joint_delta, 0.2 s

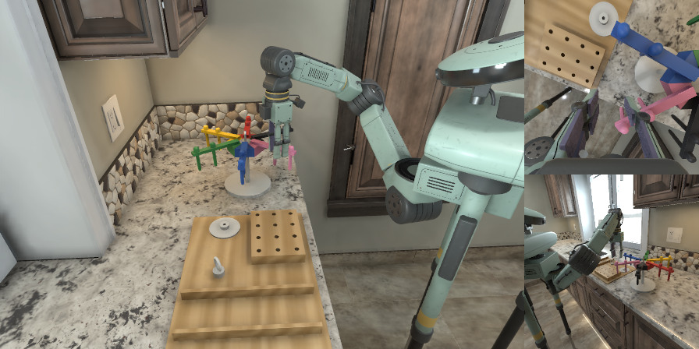R joints 45 122 -59 96 129 -111 8, 604 111 222, 0 2 -100, 87 -50 -1, 42. Torso joints 602. Base. Camera 146 832 654, 49 -70 -52, -82 -57 -2

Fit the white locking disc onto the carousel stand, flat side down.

R454501483482490500655500 B500500500
